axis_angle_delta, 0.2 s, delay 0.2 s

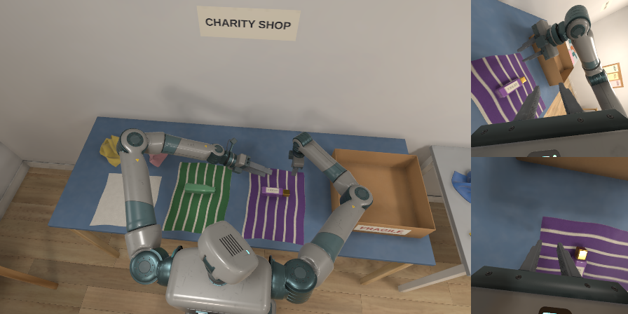R 686 -279 901, 0 0 -100, -100 0 0, 40. L 553 -128 1076, -1 -88 -47, -24 -46 86, 50. Base. Camera -100 -79 2245, 53 7 -85, 11 -99 -2

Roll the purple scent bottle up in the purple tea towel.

right position: 0.0 0.0 0.0
left position: 6.6 2.8 -2.9; rotation: 0.32 0.26 0.91 24.0
base: 0.0 0.0 0.0
